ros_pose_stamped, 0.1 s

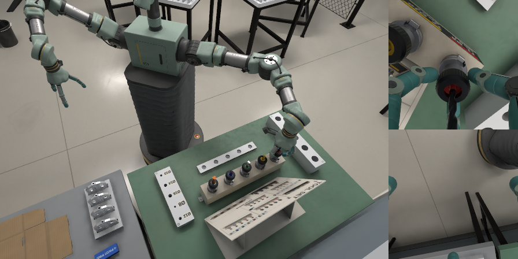R 397 -334 238, 0 0 -100, 0 100 0, 142, tips 0 -82 147, 71 41 147, -71 41 147. L 331 720 138, 0 0 -100, -92 -39 0, 43, tips 0 29 147, 26 -15 147, -25 -14 146. Base. Camera 972 519 1044, -56 -19 -80, -32 95 1
right_pose: {position: {x: 0.3974, y: -0.3344, z: 0.2379}, orientation: {x: 0.000, y: -1.000, z: 0.000, w: 0.001}}
right_gripper: {position: 0.1421}
right_thumb: {thumb_x: 0.0000, thumb_y: -0.0818, thumb_z: 0.1467}
right_index: {index_x: 0.0707, index_y: 0.0408, index_z: 0.1467}
right_middle: {middle_x: -0.0707, middle_y: 0.0408, middle_z: 0.1467}
left_pose: {position: {x: 0.3313, y: 0.7196, z: 0.1377}, orientation: {x: -0.834, y: 0.552, z: 0.002, w: 0.001}}
left_gripper: {position: 0.0425}
left_thumb: {thumb_x: 0.0000, thumb_y: 0.0289, thumb_z: 0.1467}
left_index: {index_x: 0.0256, index_y: -0.0149, index_z: 0.1469}
left_middle: {middle_x: -0.0254, middle_y: -0.0145, middle_z: 0.1463}
base: {forward: 0.0000, left: 0.0000, turn_left: 0.000}

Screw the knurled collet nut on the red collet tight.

right_pose: {position: {x: 0.3972, y: -0.3344, z: 0.2379}, orientation: {x: 0.000, y: -1.000, z: 0.000, w: 0.001}}
left_pose: {position: {x: 0.3310, y: 0.7208, z: 0.1377}, orientation: {x: -0.769, y: 0.640, z: 0.002, w: 0.000}}
left_gripper: {position: 0.0339}
left_thumb: {thumb_x: 0.0000, thumb_y: 0.0239, thumb_z: 0.1467}
left_index: {index_x: 0.0206, index_y: -0.0119, index_z: 0.1469}
left_middle: {middle_x: -0.0214, middle_y: -0.0125, middle_z: 0.1463}
base: {forward: -0.0001, left: 0.0000, turn_left: 0.000}
